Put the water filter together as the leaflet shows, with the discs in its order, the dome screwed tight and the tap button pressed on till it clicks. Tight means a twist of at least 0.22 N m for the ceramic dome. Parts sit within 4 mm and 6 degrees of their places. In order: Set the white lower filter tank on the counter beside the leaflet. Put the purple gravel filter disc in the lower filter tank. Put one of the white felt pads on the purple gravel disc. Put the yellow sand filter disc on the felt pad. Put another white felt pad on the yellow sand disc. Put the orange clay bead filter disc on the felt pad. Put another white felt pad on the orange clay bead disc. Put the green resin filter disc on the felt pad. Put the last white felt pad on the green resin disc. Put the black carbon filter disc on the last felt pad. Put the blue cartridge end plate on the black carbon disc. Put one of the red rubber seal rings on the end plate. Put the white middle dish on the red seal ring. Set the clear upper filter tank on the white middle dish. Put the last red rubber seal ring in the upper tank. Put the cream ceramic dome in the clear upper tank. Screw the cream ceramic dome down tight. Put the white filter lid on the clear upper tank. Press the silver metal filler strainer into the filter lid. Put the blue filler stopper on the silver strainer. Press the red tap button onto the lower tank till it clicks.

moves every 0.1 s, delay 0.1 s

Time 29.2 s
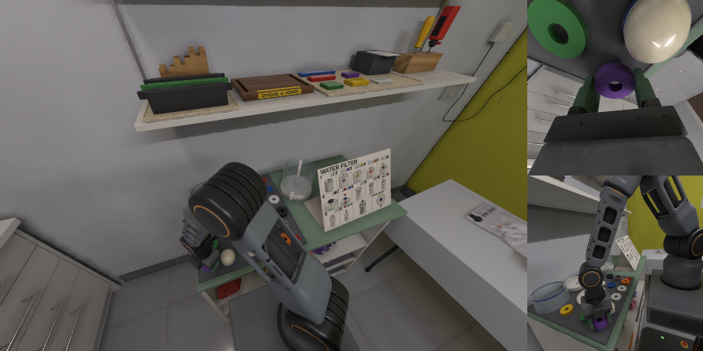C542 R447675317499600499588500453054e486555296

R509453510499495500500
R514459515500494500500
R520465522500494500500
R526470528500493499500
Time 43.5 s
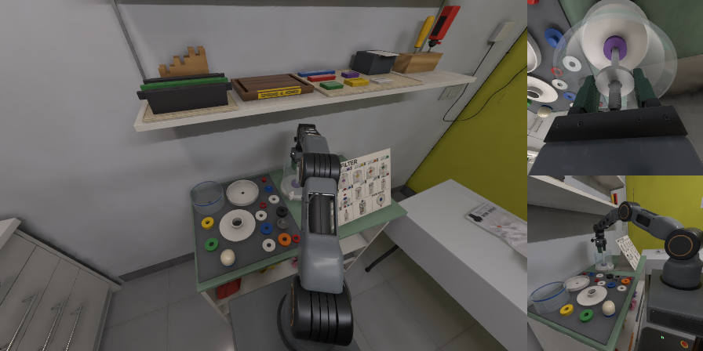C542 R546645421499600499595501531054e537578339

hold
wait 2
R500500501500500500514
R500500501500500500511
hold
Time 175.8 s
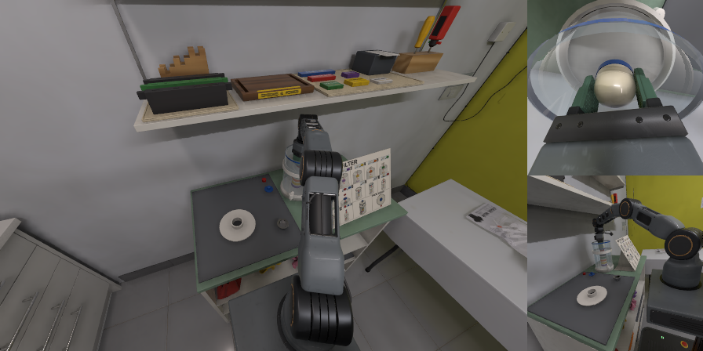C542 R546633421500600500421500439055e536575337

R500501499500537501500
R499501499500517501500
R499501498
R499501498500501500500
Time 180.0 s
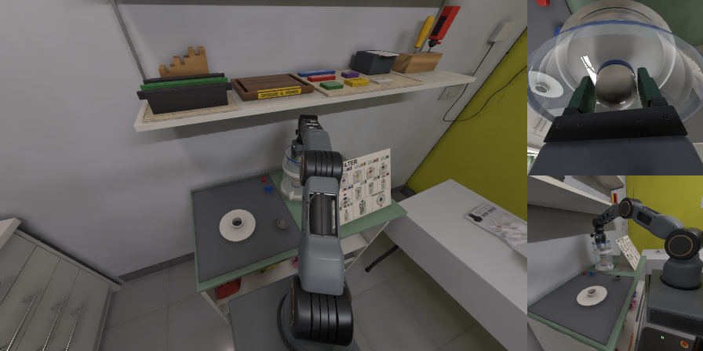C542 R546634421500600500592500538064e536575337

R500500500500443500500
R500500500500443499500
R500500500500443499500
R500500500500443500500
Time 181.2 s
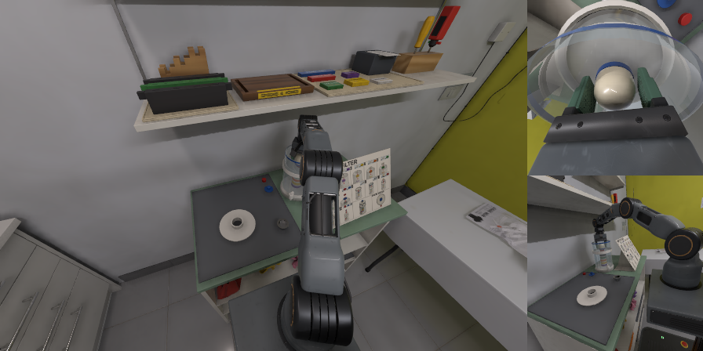C542 R546633421500600501408499539064e536574337

hold
R500500500500500500480
hold
hold
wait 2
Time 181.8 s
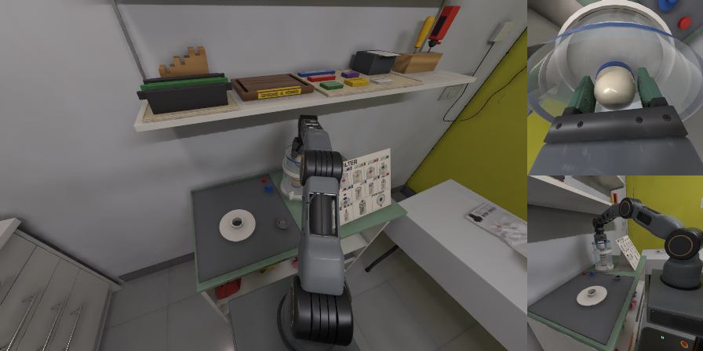C542 R546634421500600501407499537061e536574337

hold
hold
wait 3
R500500500500523500500
R500500500500546500500
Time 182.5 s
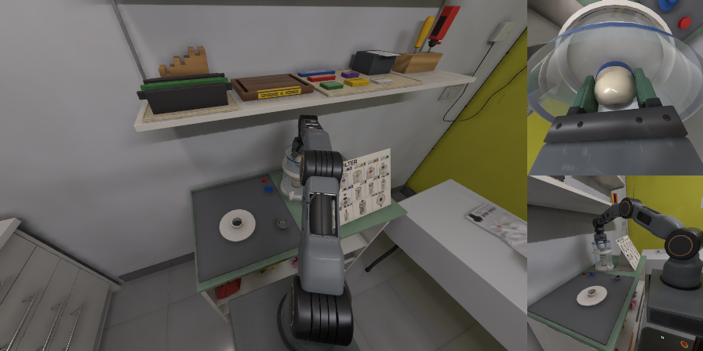C542 R546634421500600501407500537055e536574337

R500500500500556500500
R500500500500556501500
R500500499500557501500
R500500499500558501500
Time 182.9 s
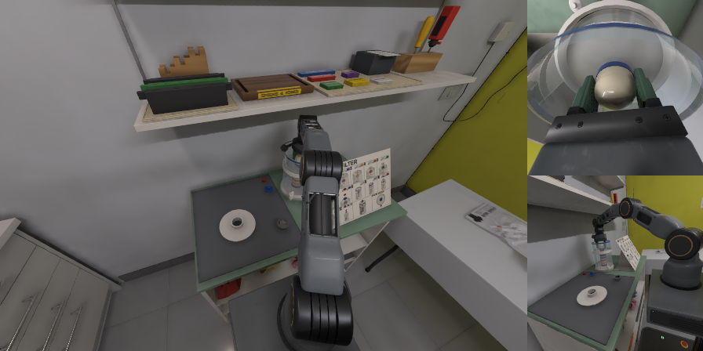C542 R546634421500600501454500589055e536575337

R500500499500557501500
R500500499500557501500
R500500499500557501500
R500500499500557501500
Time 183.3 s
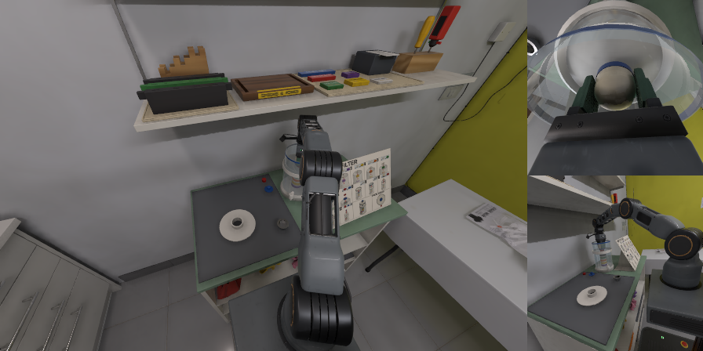C542 R546634421500600500535500594055e536575337

R500500498500557501500
R500500498500557501500
R500500498500557501500
R500500498500557501500
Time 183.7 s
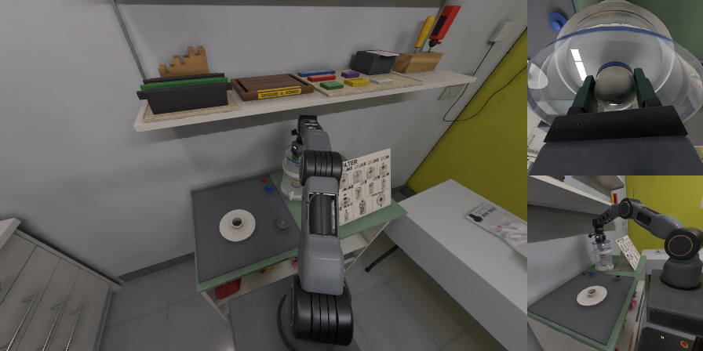C542 R546634421500600500592499539055e536575337

R500500499500557501500
R500500499500557501500
R499500499500557501500
R499500498500557501500
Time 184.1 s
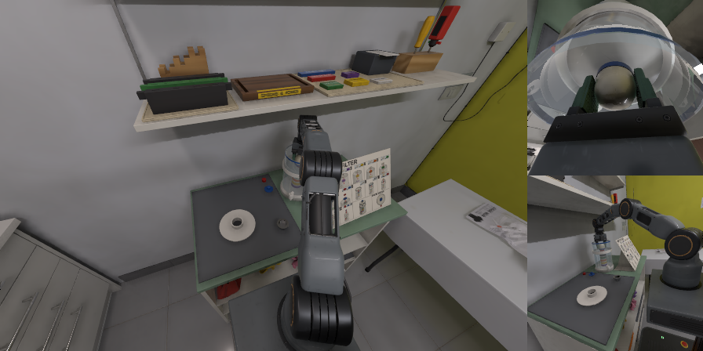C542 R546634421500600500591500459055e536575338

R499500498501558501500
R499500499501558501500
R499500499500557501500
R499500500500557501500
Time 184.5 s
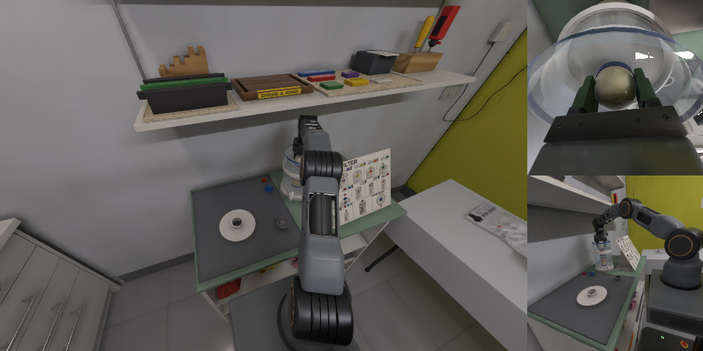C542 R546634421500600500531500405055e536575337

R499500499501557500500
R498500499501557500500
R498500500501557500500
R499500500500557500500
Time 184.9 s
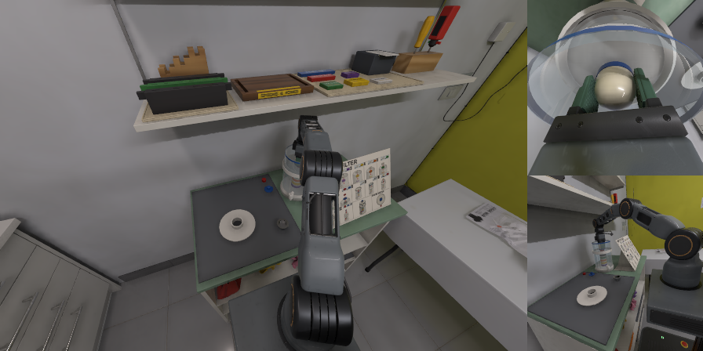C542 R546634421500600500452500412055e536575337

R499500500501557500500
R499500500501553500500
R499500500501534500500
R499500500500513500500
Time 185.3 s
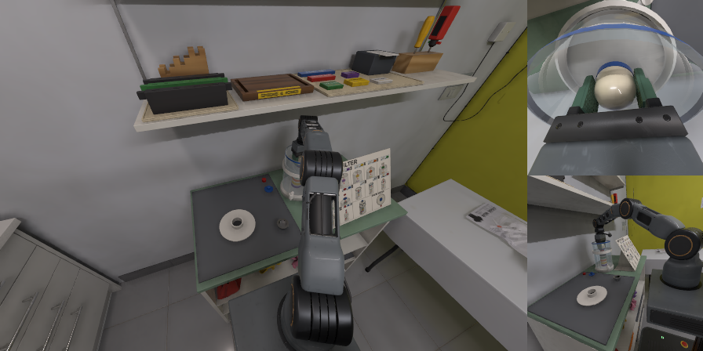C542 R546634421499600500403499474055e536575337

hold
hold
R499499500500500500514
R499499500500500500509
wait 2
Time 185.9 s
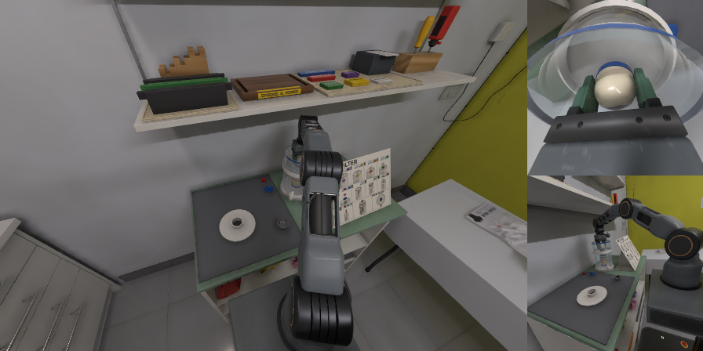C542 R546634421499600500401499486055e536575337

hold
hold
hold
hold
R500501500500477500500
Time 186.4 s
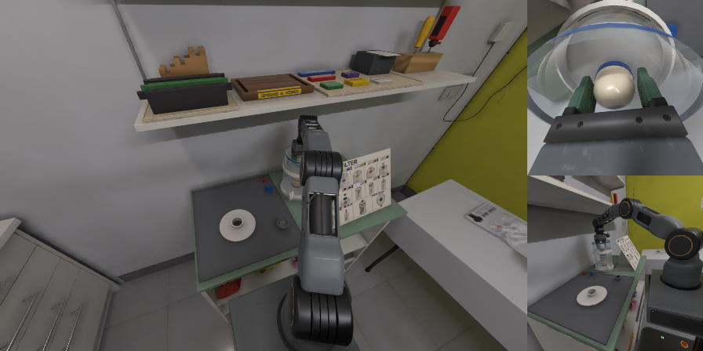C542 R546634421499600500401499486064e536575338

R500501500500454500500
R500500500500444499500
R500499500501443500500
R500500500500443500500
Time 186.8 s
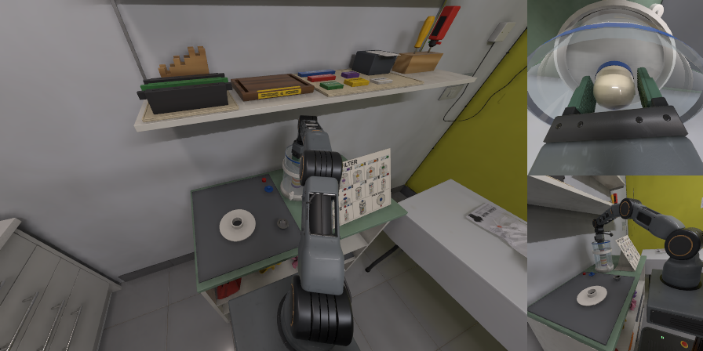C542 R546634421500600500428500431064e536575338

R500500500500443500500
R500500500500443500500
R500500500500443500500
R500500500500443500500
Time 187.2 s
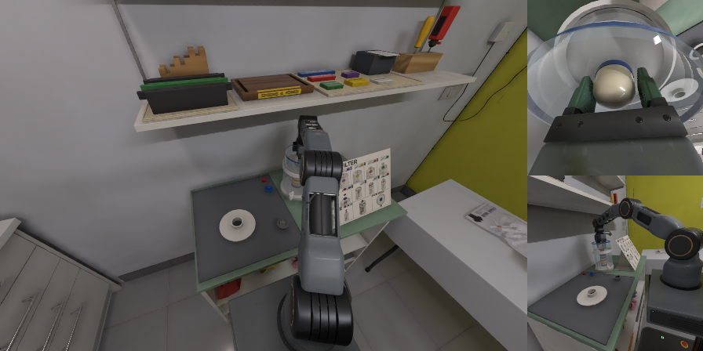C542 R546634421500600500502500400064e536575337

R500500500500443500500
R500500500500443500500
R500500500500443499500
R500500500500443499500
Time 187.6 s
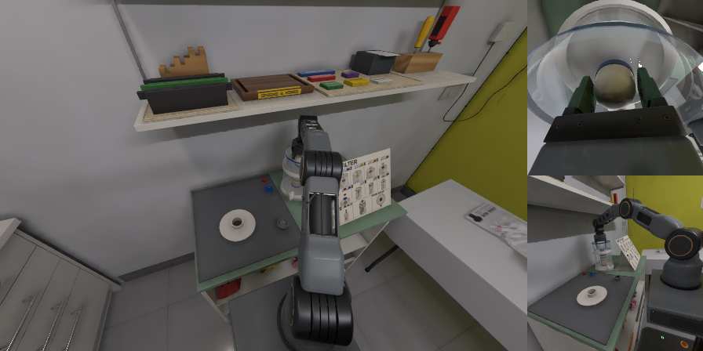C542 R546634421500600500574500433064e536575338

R500500500500443500500
R500500500500443500500
R500500500500443500500
R500500500500443500500
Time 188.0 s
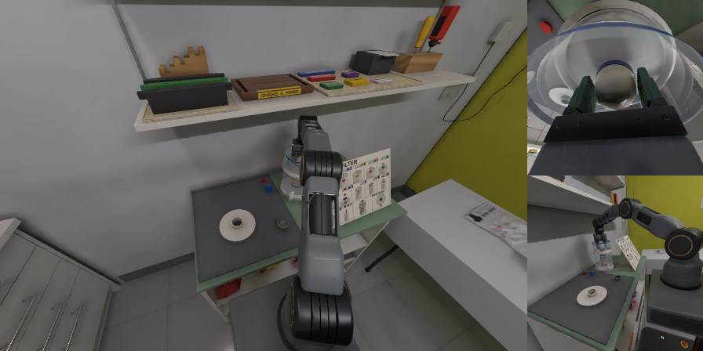C542 R546634421500600500600500509064e536575338

R500500500500443500500
R500500500500443500500
R500500500500443500500
R500500500500443500500
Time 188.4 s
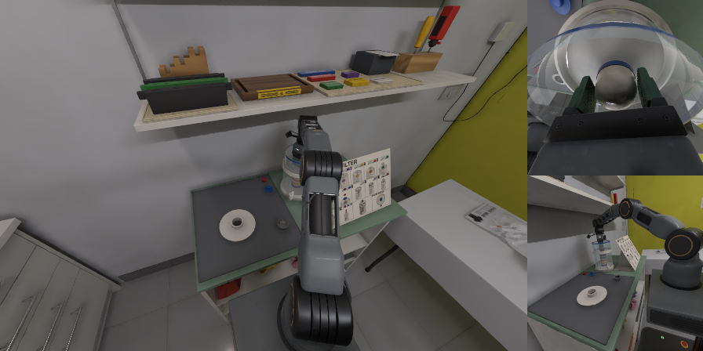C542 R546634421499600500561500579064e536575338

R500500500500443500500
R500499500501443499500
R500500500501443499500
R500500499500443500500
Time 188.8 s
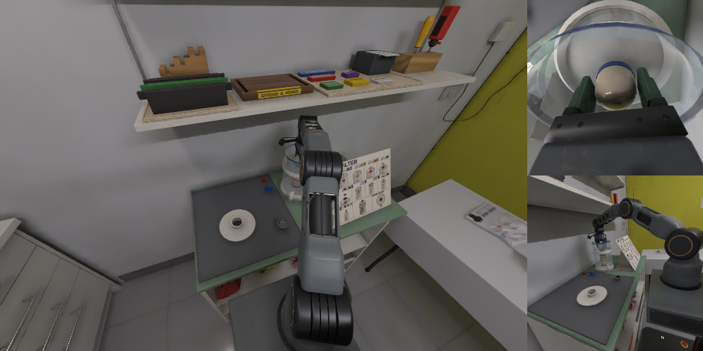C542 R546634421500600501483499599064e536575337

R500500500500443500500
R500500500500443500500
R500500500500447500500
R500500500500466500500
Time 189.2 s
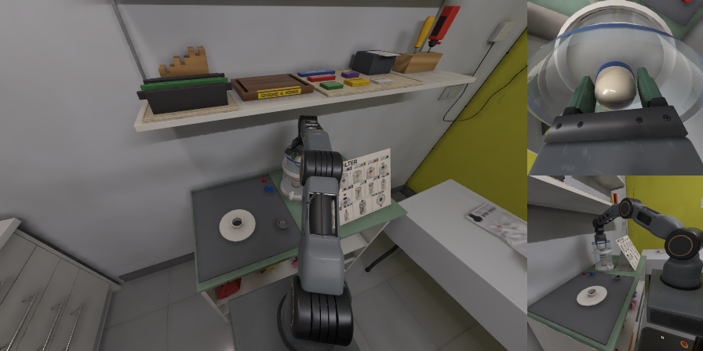C542 R546634421500600500417499555064e536575337

R500500500500487500500
hold
hold
R500500500500500500480
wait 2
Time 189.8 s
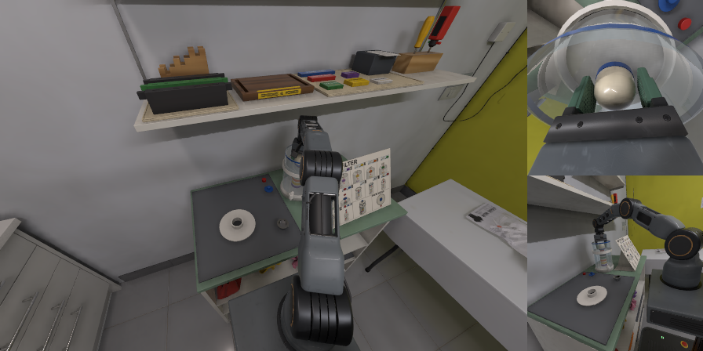C542 R546634421499600500407499537064e536575337

hold
hold
hold
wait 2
R500500500500523500500
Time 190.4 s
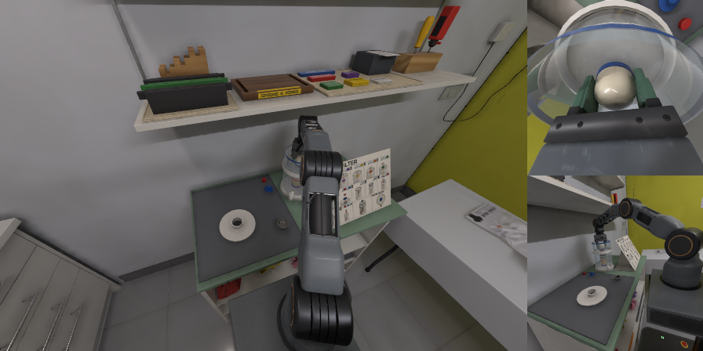C542 R546634421499600500407499537055e536575337

R500500500500546500500
R500500500500556500500
R500500500500557500500
R500500500500557500500
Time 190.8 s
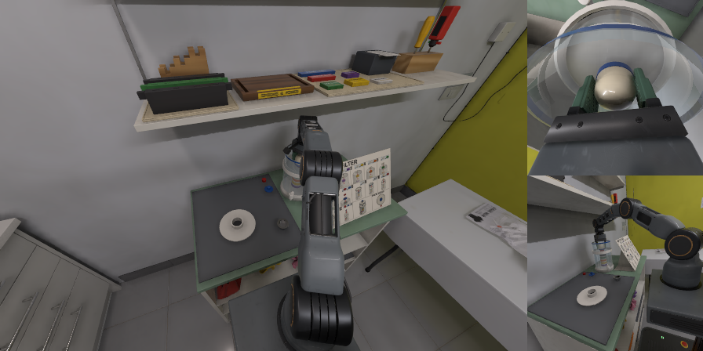C542 R546634421500600500438500578055e536575337

R500500500500557500500
R500500499500557500500
R500500499500557500500
R500500499500557501500
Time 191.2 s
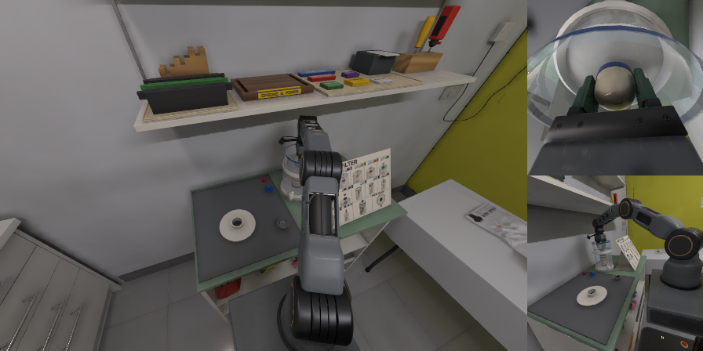C542 R546634421500600500515500599055e536575337

R500500499500558501500
R500500498500558500500
R500500498500557500500
R500500498500557501500
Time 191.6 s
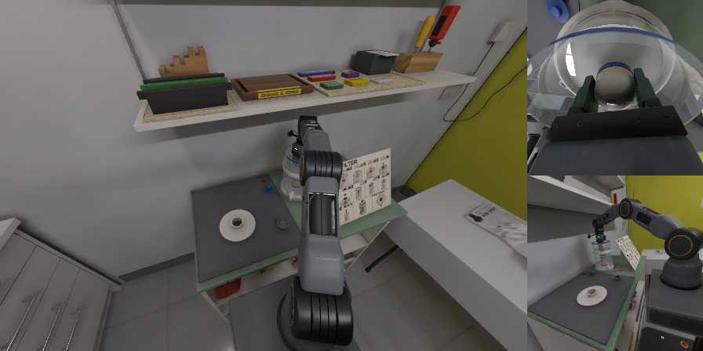C542 R546635421500600501583500556055e536575337

R500500498499557501500
R500500498499557501500
R500500498500557501500
R499500498500557501500
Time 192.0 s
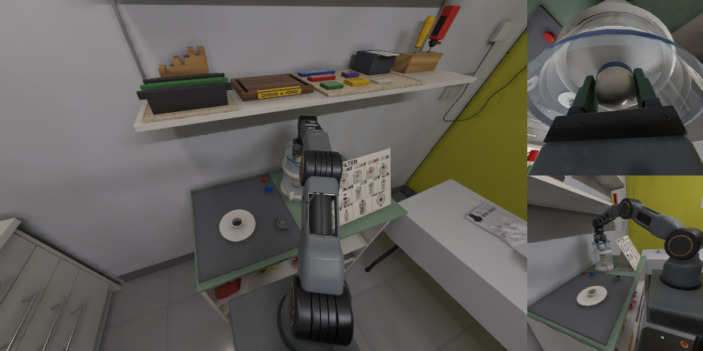C542 R546635421500600500597500478055e536575337

R499500499500557501500
R499500499500557501500
R499500499500557501500
R498500499500557501500
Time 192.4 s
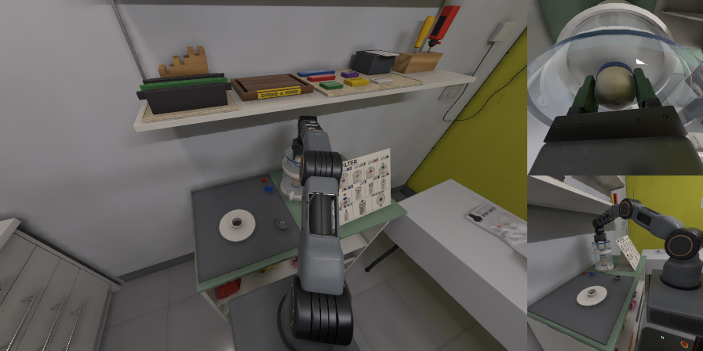C542 R546635421500600500550500413055e536575337

R498500499500557501500
R498500499501557501500
R498500499501557500500
R498500500500557500500
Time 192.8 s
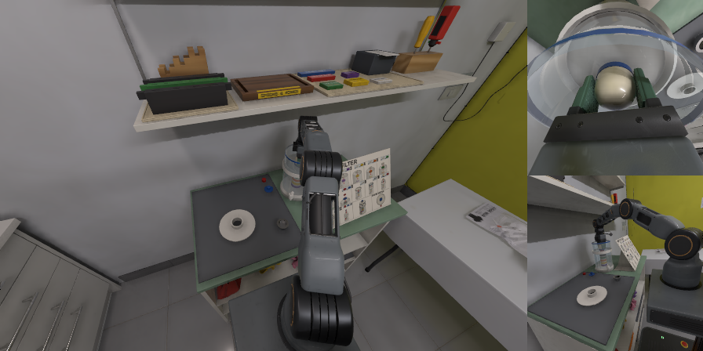C542 R546635421500600500471500404055e536575338

R498500500500557500500
R498500500501557500500
R498500500501554500500
R499500500501535500500
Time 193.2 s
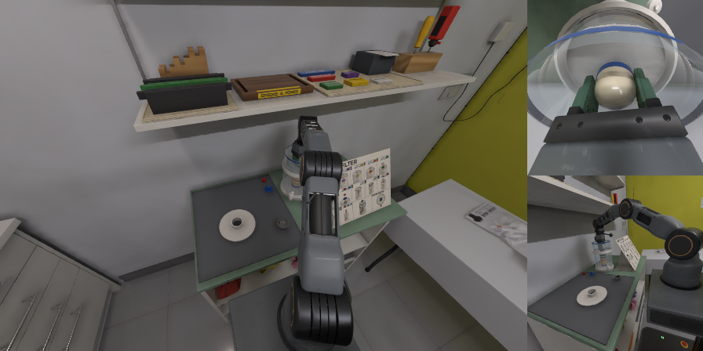C542 R546635421500600500410500457055e536575338

hold
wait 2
R499499500500500500514
R499499500500500500509
hold
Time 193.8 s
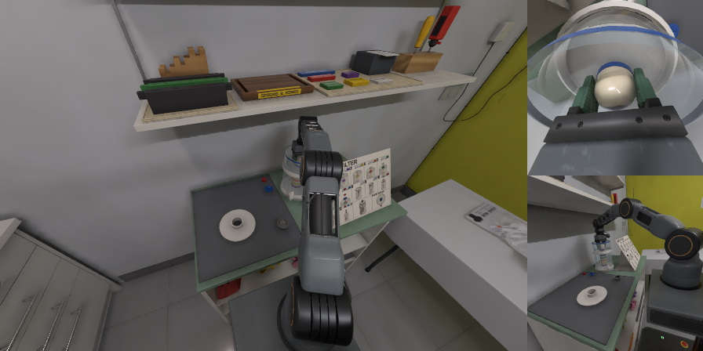C542 R546635421500600500401500486054e536575337

hold
R499499500
hold
hold
hold
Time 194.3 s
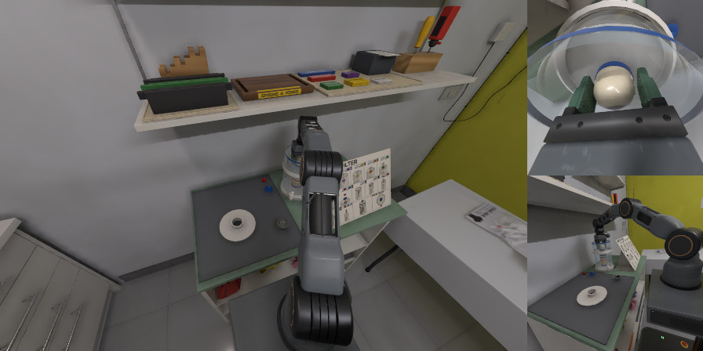C542 R546635421500600500401500486064e536575337

R500500500500477500500
R500500500500454500500
R500500500500443500500
R500500500500443500500
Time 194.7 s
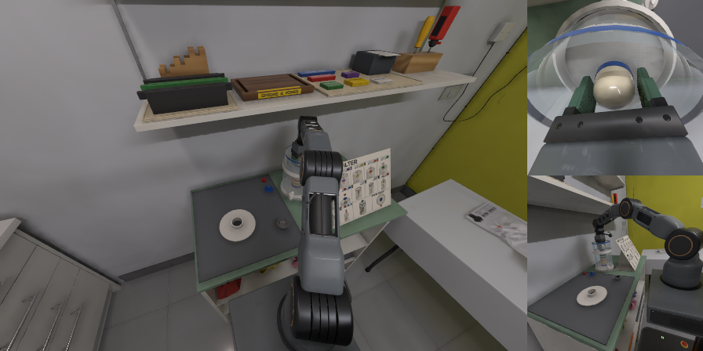C542 R546635421499600500415500447064e536575337

R500500500500443499500
R500500500500443499500
R500500500500443500500
R500500500500443500500
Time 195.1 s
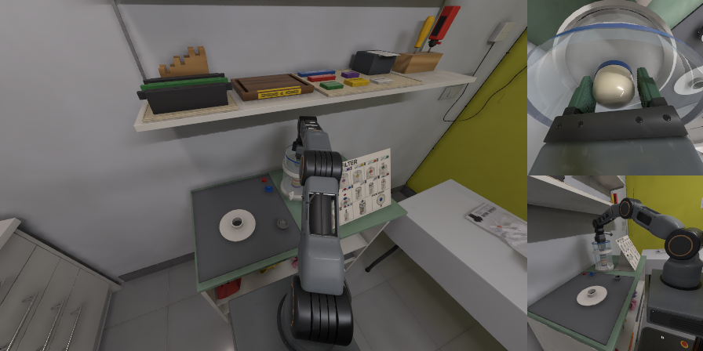C542 R546635421500600500481500402064e536575337

R500500500500443500500
R500500500500443500500
R500500500500443500500
R500500500500443500500
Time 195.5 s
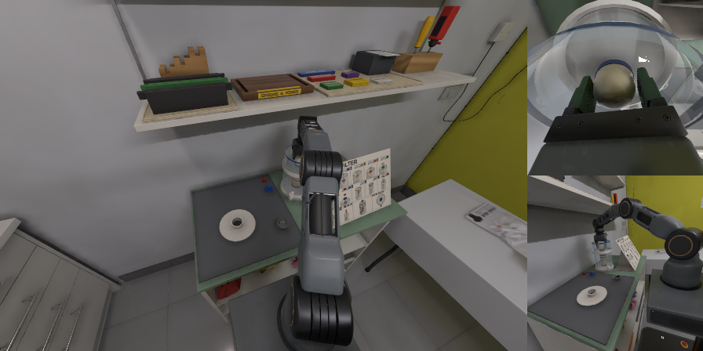C542 R546635421500600500559500419064e536575337

R500500500500443500500
R500500500500443500500
R500500500500443500500
R500500500500443499500
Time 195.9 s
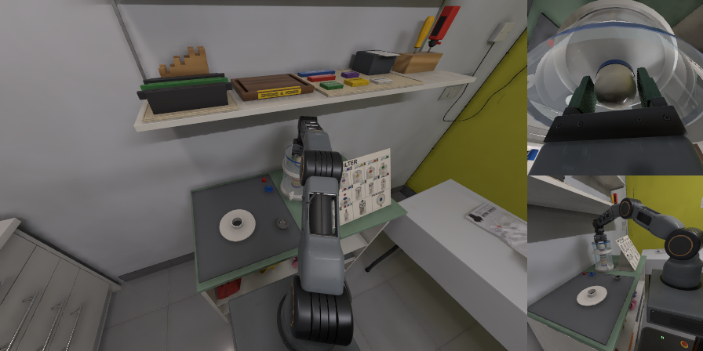C542 R546635421499600500599501488064e536575337

R500500500500443499500
R500500500500443500500
R500500500500443500500
R500500500500443500500
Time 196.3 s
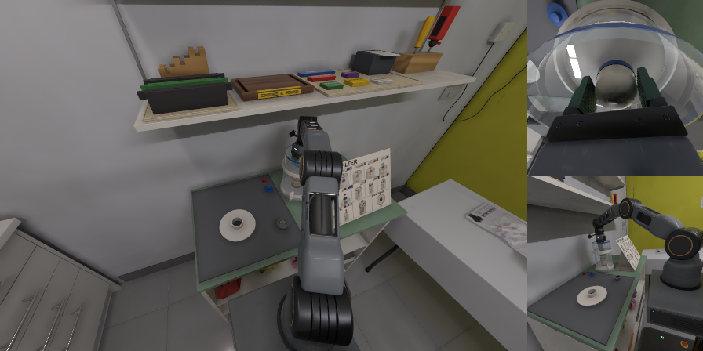C542 R546635421500600500576500565064e536575338

R500500500500443500500
R500500500500443500500
R500500500500443500500
R500500500500443500500
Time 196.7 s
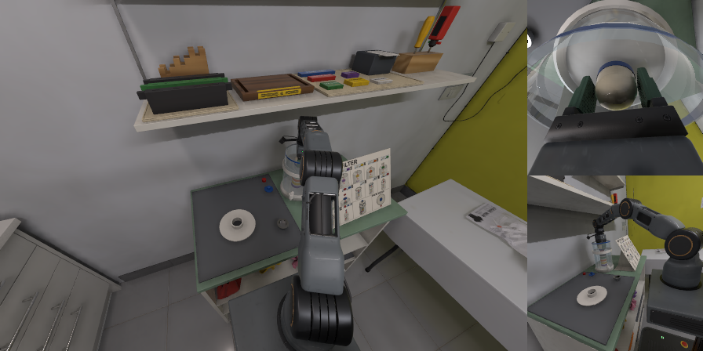C542 R546635421499600500504500600064e536575338

R500500500501443500500
R500500500501443500500
R500499500500443499500
R500500500500447499500
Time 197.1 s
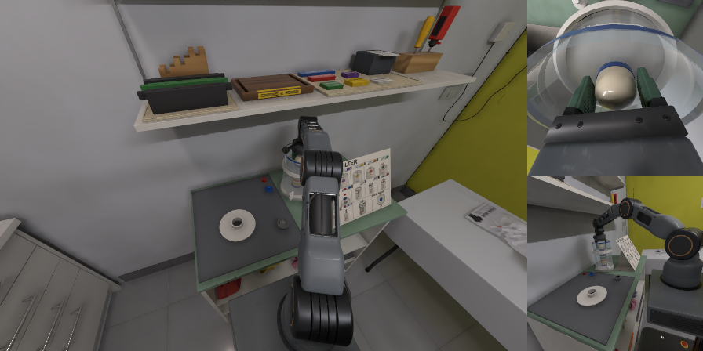C542 R546635421499600500430499571064e536575338

R500500500500466500500
R500500500500486500500
hold
hold
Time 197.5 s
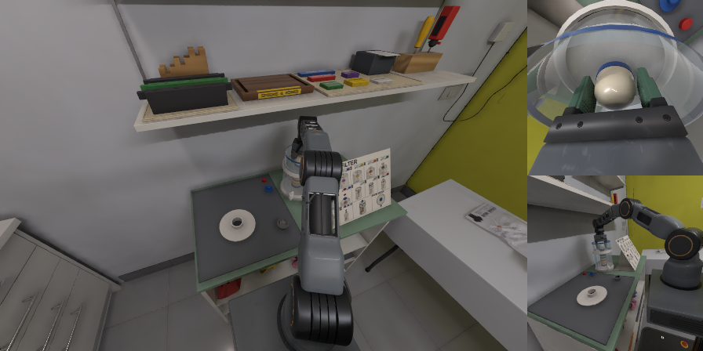C542 R546635421500600500407500536064e536575338

R500499500500501500480
hold
R500500500
hold
hold
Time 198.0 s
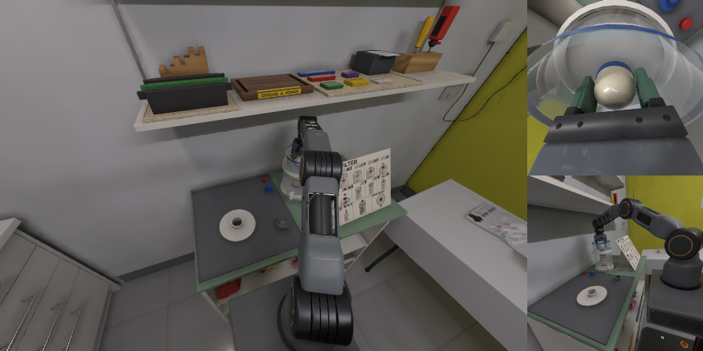C542 R546635421500600500407500537056e536575338

hold
hold
hold
R500500500500522501500
R500500500500545501500
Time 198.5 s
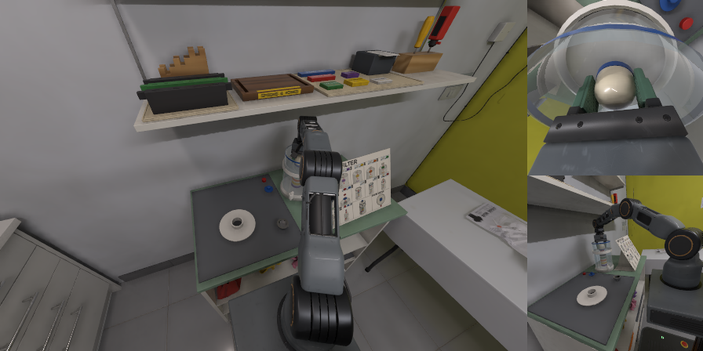C542 R546635421500600500408500539055e536575338

R500500500500556501500
R500500500501556501500
R500500500501556500500
R500500499501556500500
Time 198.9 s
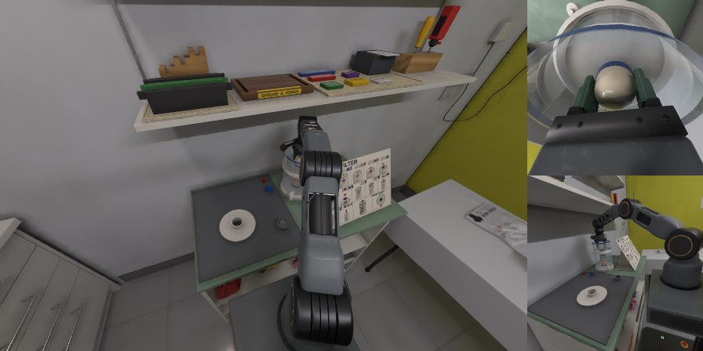C542 R546635421500600500463500593055e536575338

R500500499501557501500
R500501499501557501500
R500501499500556500500
R500501499500556500500
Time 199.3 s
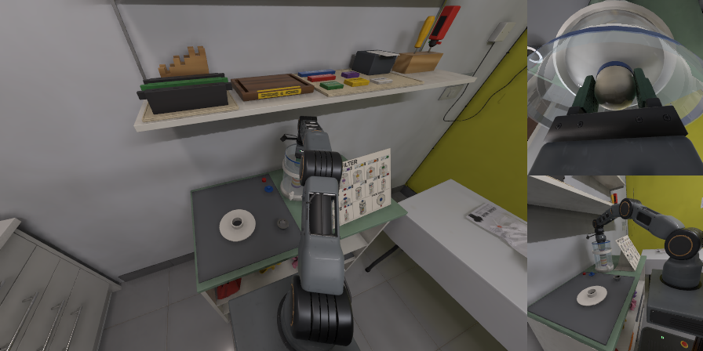C542 R546635421500600500542500591055e536575337

R500501499500557500500
R500501499500557500500
R500501499500557500500
R500501498500556500500
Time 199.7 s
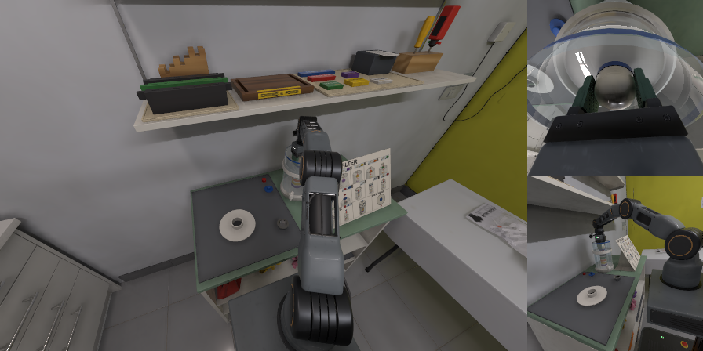C542 R546635421500600500595500531055e536575338

R500501498500556500500
R500501498500556500500
R500501499500557501500
R499501499500555501500
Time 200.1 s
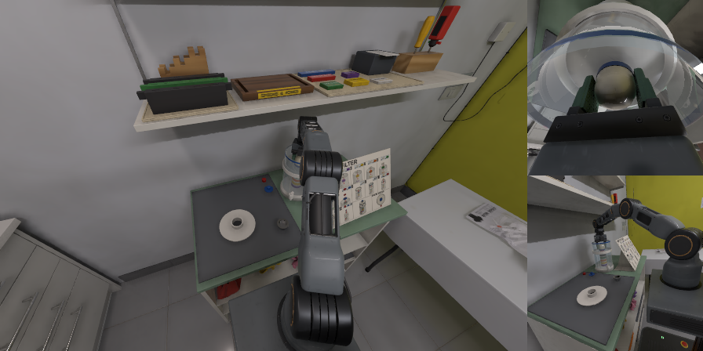C542 R546635421500600501588500453055e536575337

R499501499500545501500
R499501498500532500500
R499500498500518500500
hold
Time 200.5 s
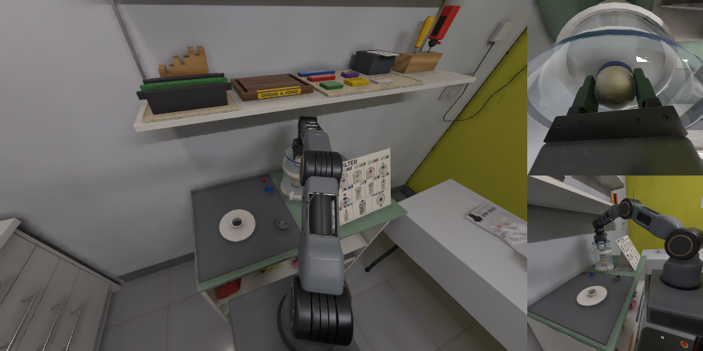C542 R546635421500600501548500412055e536575337

hold
hold
R499501499500505501500
R498501499500511501500
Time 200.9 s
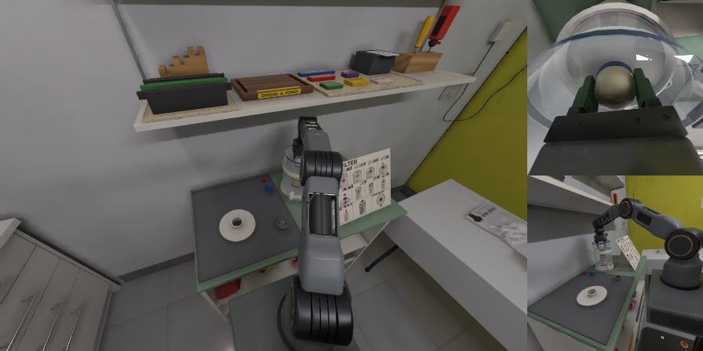C542 R546635421500600501544500410055e536575337

R498501499500514500500
R498500499500513500500
R498500499500510500500
R498500499500509501500
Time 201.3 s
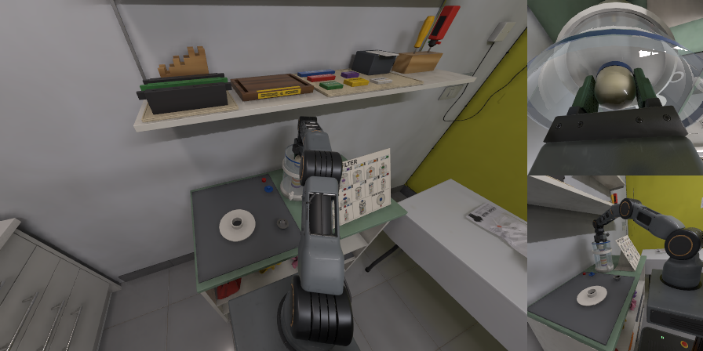C542 R546635421500600500527500404055e536575337

R498500499500507501500
R498500499500506500500
R498500499500506500500
R498500500500505500500
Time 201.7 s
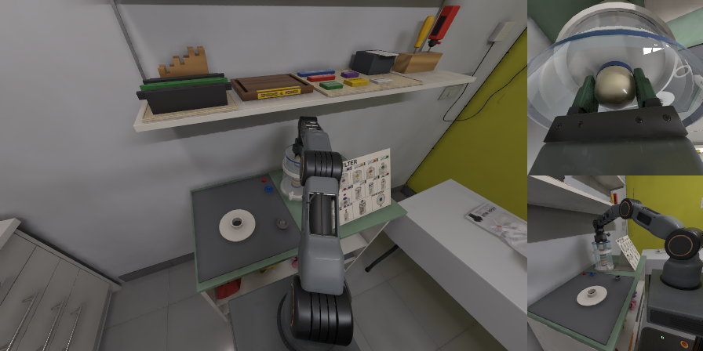C542 R546635421500600500518500402055e536575338

hold
hold
R500500500500500500500
hold
hold
R499500500
R500500500
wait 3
R500500500500500500514
R500500500500500500513
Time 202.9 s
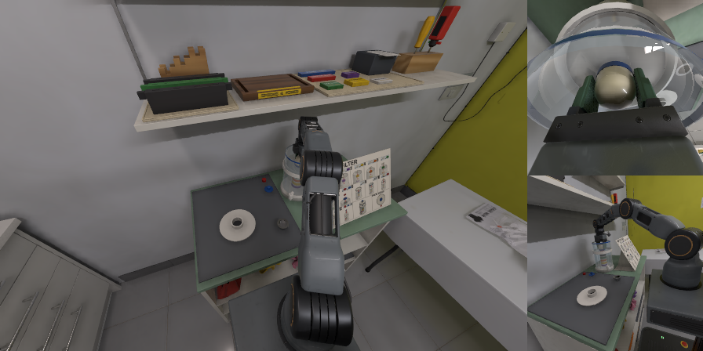C542 R546635421500600500515500401055e537575338

hold
hold
hold
hold
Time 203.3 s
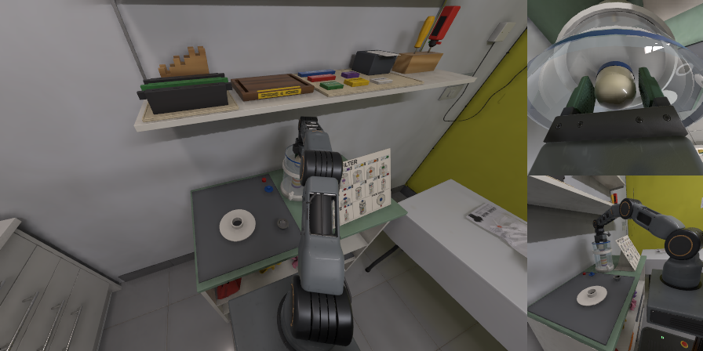C542 R546635421500600500515500401068e537575338

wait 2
R499488500500501500506
R498476500
R496471500500500502500
R495476500499500505500
